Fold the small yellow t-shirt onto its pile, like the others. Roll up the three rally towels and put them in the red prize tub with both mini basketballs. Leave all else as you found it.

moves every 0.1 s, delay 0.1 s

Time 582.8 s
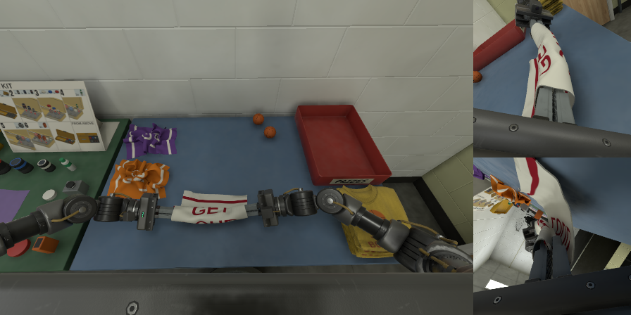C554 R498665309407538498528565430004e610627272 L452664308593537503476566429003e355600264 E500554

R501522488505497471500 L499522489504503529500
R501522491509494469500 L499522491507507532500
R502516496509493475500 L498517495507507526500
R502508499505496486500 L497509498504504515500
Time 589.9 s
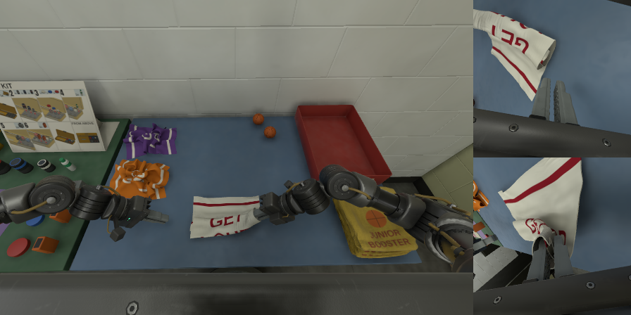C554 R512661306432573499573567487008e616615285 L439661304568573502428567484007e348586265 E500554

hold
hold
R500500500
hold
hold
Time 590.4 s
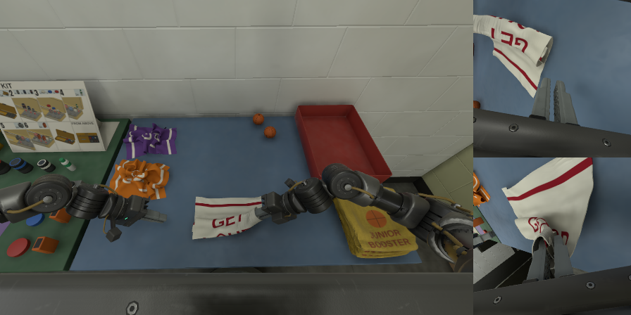C555 R512661306432573499573568488008e616614285 L439661304568573502428568485007e348585265 E500554

hold
hold
R501507495505495495504 L506500504506507505503
R501513491509489490508 L511500508512515510506e510506523
R501514489512485488500 L515500511516520513500e515508532
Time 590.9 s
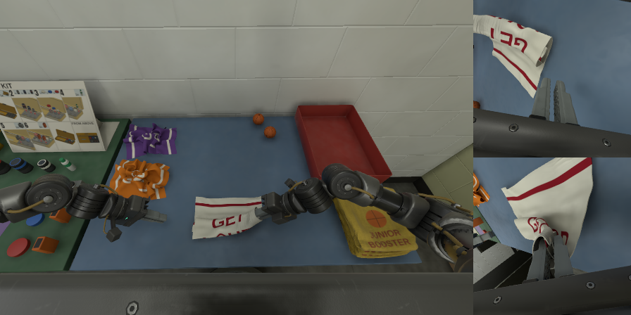C554 R512662305435576499576565494008e615615287 L440661305565576502425565492014e350587269 E500554

R501511492512484488510e482496522 L514501511515520513500
R501508493512483487500 L514501510513520513500
R501505494511482486504 L513500509512520513506
R501503495510480486500e472484536 L512501509511521512500
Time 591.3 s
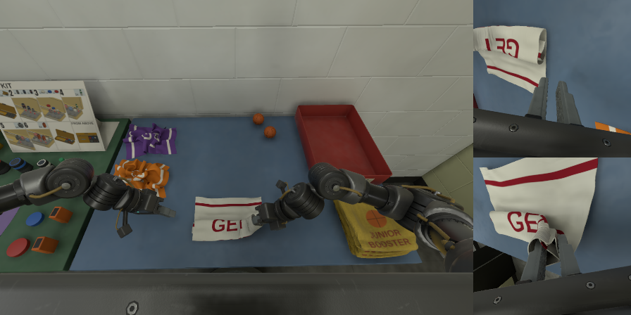C555 R512666301449586499584550521022e606613296 L446661309551586501417549526019e357590282 E500554

R501501497510479486500e469473544 L512501509510521511503
R502496500510477485500e462459553 L511501509509521511500
R503490501509476484500e454448556 L511501509509521511500
R504482503508473483500e445436556 L511501509508521511500e529494537
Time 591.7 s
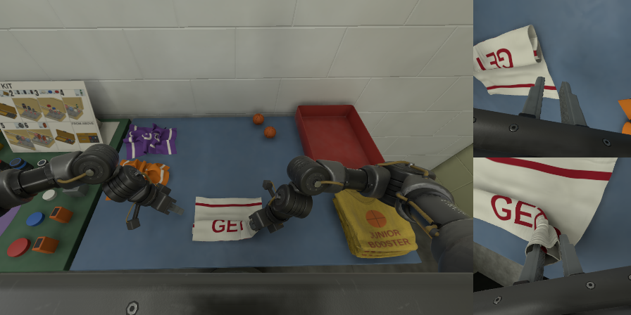C555 R513666300467594499581528552022e592599315 L450661312538593501423531556022e368592295 E500554

R505479503506472483500e442431548 L510502508507521510505e528485538
R505480504505472484500e447435535 L509502508506521510500e528479539
R505484505504473487504e456444523 L509502508505521509503e530477536
R504491507502475491500e470455514 L510503507504521509500e532476534
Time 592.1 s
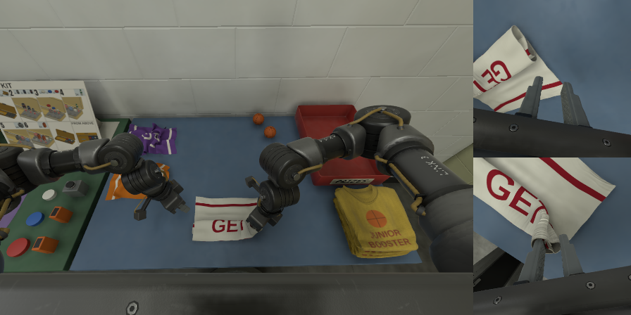C555 R515659302489599500559506581022e572574330 L455662315525597501440515578030e380585310 E500554

R504496509501477494508e480463509 L510504507504521509500e534480531
R504499514500478496500e491475504 L509505508503520509500e535481528
R503500518500479497504e499486502 L508505508502520509505e534484524
R503501524501480498500e505492501 L508505508502520508500e533486520
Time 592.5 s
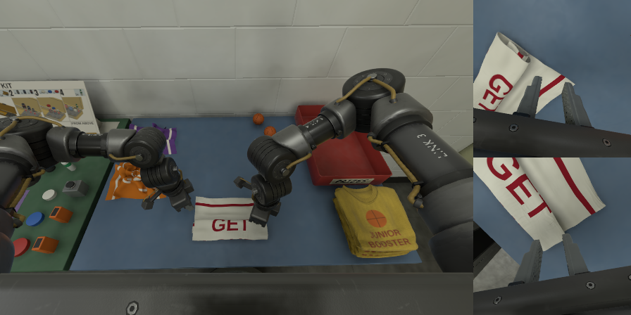C555 R516657306497600500530501595034e567563333 L458664319513599500464505593035e393577321 E500554

R503502527501481498504 L508506507502520508503e533487518
R503503530500481499500 L507506507501520507500e532489515
R502503530500483499500 L506506506500518507500
R502502520500489499500 L504504504500511504500
